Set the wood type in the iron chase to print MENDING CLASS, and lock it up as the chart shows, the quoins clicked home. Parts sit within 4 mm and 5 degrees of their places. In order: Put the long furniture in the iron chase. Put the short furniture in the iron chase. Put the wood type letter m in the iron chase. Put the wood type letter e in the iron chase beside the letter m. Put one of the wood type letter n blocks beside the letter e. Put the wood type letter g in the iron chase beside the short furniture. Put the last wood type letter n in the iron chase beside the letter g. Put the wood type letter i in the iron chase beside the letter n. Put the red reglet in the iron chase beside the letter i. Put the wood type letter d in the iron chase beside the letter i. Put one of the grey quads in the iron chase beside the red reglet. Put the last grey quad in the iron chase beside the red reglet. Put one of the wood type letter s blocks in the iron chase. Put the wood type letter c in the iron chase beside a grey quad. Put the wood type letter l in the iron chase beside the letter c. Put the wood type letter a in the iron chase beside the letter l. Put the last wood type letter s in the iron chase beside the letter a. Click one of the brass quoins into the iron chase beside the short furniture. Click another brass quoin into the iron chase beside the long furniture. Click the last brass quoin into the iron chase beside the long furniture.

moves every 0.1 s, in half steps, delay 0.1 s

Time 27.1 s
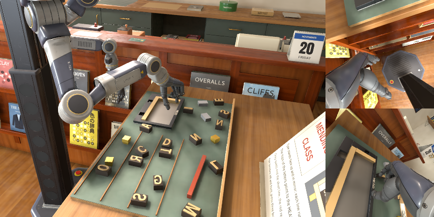C531 R516643496518598489562497578032t515514624i515579625m506544574r490540566l478540558e436610429 L439664554447583481416446501096t515512623i521394624m504394625r487393622l472396602e367604562

R512496382504544504500e446506483
R512496382504542504500
R510496380504542504500l501499501
R510496380504542504500
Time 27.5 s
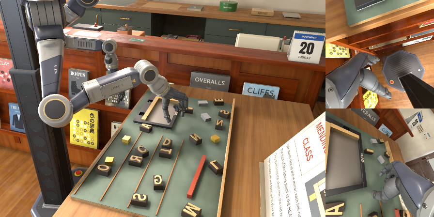C531 R518642469512599488584496554032t515514624i515579625m506544574r490540566l478540559e424611426 L439664554447583481416446501096t515512623i521394624m504394625r487393622l472396602e367604562

R510498382504542504500
R510500380504542504500e480494490
R510500380504542502500e486492488
R510498380504542502500e492492488
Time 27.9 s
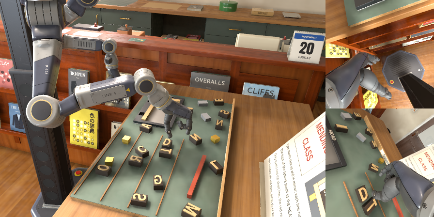C531 R521643442505599490597497524032t515514624i515579625m506544574r490540566l479539560e419610425 L439664554447583481416446501096t515512623i521394624m504394625r487393622l472396602e367604562

R510500380504542500500e498490488
R510500382504542500500e502488486
R510502382506542500500e508488486
R510502382506542498500e514486486
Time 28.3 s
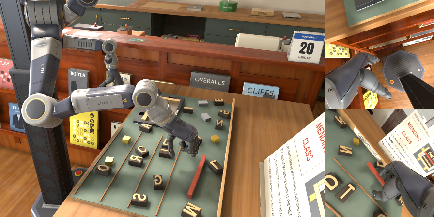C531 R523643415502600493600498491032t515514624i515579625m506544574r490540566l479539560e420608422 L439664554447583481416446501096t515512623i521394624m504394625r487393622l472396602e367604562

R508502380504542498500e518482484
R508504382504542498500e522478482
R508506384504542498500e528476482
R508506392502538498500e530476484
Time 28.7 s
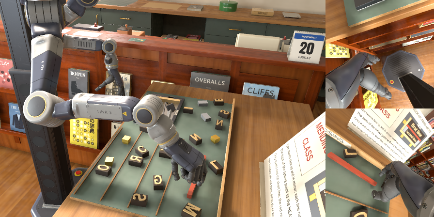C531 R525645388501600497592498460032t515514624i515579625m506544574r490540566l479539560e425603418 L439664554447583481416446501096t515512623i521394624m504394625r487393622l472396602e367604562

R507510422502528498500e526482490
R503514454500518498500e516492496
R500508482e506498500
R498500498498502498500
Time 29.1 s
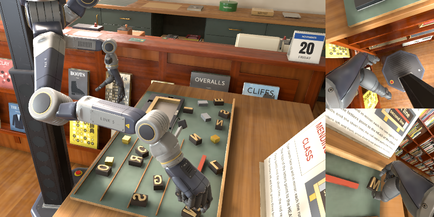C531 R526648376502600499584498447032t515514624i515579625m506544574r490540566l479539560e429600416 L439664554447583481416446501096t515512623i521394624m504394625r487393622l472396602e367604562

hold
hold
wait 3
R500496504
hold
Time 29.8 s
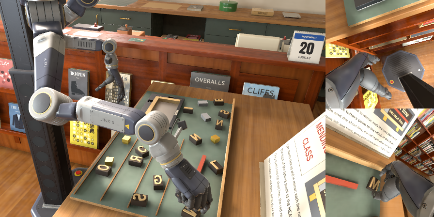C531 R526648376502600498584497446032t515514624i515579625m506544574r490540566l479539560e428600416 L439664554447583481416446501096t515512623i521394624m504394625r487393622l472396602e367604562

hold
hold
R498510502
R498520502
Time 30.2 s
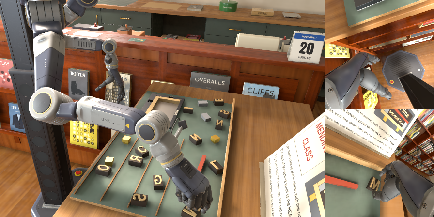C531 R526648376502600498584497446032t515514624i515579625m506544574r490540566l479539560e429601416 L439664554447583481416446501096t515512623i521394624m504394625r487393622l472396602e367604562

R498522502
R498514502
R498506502
hold
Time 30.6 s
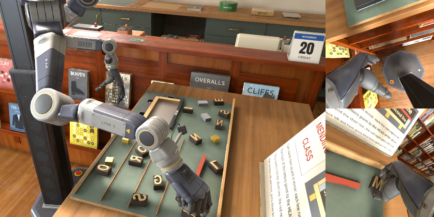C531 R526652376502600498584497446032t515514624i515579625m506544574r490540566l479539560e429601417 L439664554447583481416446501096t515512623i521394624m504394625r487393622l472396602e367604562

hold
R498498502
Rt500504500i500496500
Rt500505500i500495500
R498500502t500505500i500495500
Rt500504500i500495500
R498498502t500504500i500495500
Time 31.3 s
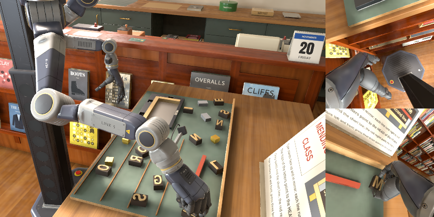C531 R526652376502600498584497446026t515519624i515574625m506544574r490540566l479539560e429602417 L439664554447583481416446501096t515512623i521394624m504394625r487393622l472396602e367604562

Rt499500500i500499500
Rt500504499i500495499m500500499r500500499l500500499
Rt500509498i501491498m500500497r500500497l500500497
R498496502t501512498i501489498
